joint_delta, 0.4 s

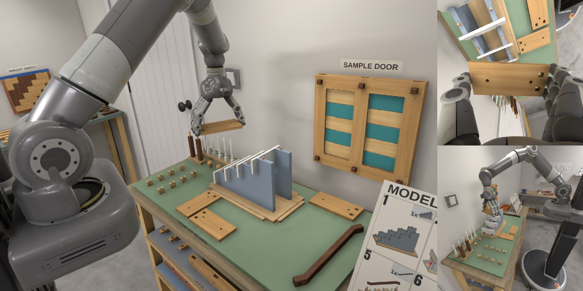R joints -4 44 41 86 -49 73 -136, 568 329 286, -5 2 -100, -97 22 6, 152, tips 0 -91 176, 30 85 178, 0 85 179, -30 85 178. Torso joints 881. Base. Camera 93 -557 647, 43 81 -41, 86 -50 -11

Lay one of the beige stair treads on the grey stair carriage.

R469606488442434473327486t500517505i500490503m500492503r500490503
